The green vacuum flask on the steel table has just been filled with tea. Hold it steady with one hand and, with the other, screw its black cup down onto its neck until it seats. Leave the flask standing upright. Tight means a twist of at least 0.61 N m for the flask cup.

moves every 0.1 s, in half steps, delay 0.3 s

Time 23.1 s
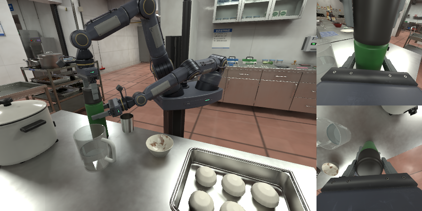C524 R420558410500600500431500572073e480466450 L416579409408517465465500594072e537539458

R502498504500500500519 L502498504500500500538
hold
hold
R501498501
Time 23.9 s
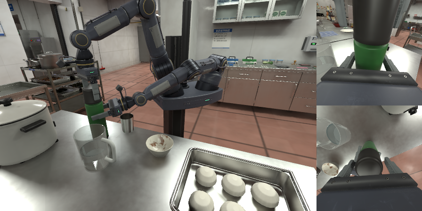C524 R420558411500600500431500572092e480466449 L416579409408517466465500594087e537539458

R502490504500498500500 L510496506
R503470505500494500500 L525492514500502500500
R503446505499496501500 L542488522
R504426504495498503500 L561488525
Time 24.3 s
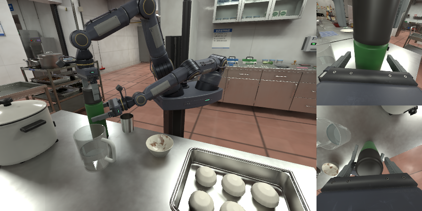C524 R420558410500600500431500572092e480466449 L416579409408517466465500594110e537539458

R504422504493500505500e513482543 L564488524
R506442508492500506500e523486528 L548490518
R510466509491500508500e529488518 L531494514
R511478512491500508500 L523496510
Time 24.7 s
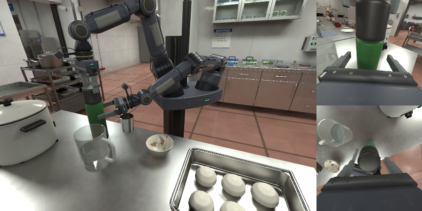C524 R420548411499600499429500570092e480463457 L424577412407517466466500594110e543528454

R511478512493500507500 L523492510
R511476515493500507500 L523494510
R508476515491500508500 L522494509
R515476522488500511500e574500477 L531494514
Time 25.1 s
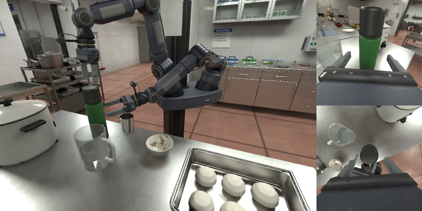C524 R421539412494600492429501570092e486461462 L432576415408517466466500594110e548520453

R528474535482500514500e604508467 L542490519
R532470539481500515500e606514471 L547488520
R526476534485500514500e578514481 L539490516
R514488523491502508500e543510487 L523494510
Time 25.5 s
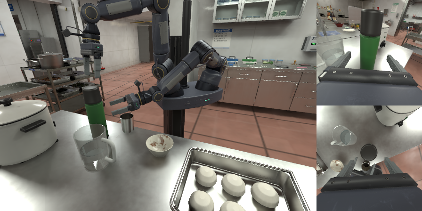C524 R424535415488598485429501570092e499460459 L437575417408518466466500594110e551515452

hold
R502498504499500501500
hold
hold
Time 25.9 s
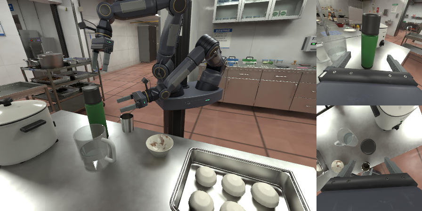C524 R429530421478594474429503570092e517463454 L446573420407517466466500594110e556510451

hold
hold
hold
L501498501
